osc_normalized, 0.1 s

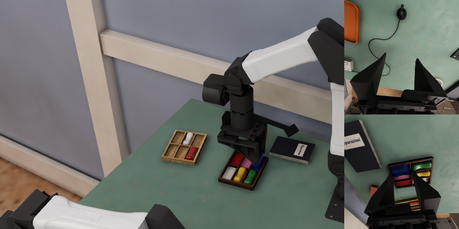R 292 -306 44, -1 1 -100, -4 100 1, 48. L 398 296 114, -5 0 -100, -3 100 0, 75. Camera -78 725 1002, 41 -69 -60, -89 -45 -9

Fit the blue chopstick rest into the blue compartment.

[0.000, -0.006, -0.021, -0.001, -0.009, -0.015, -0.17, 0.000, 0.000, 0.000, 0.000, 0.000, 0.000, -1.00]
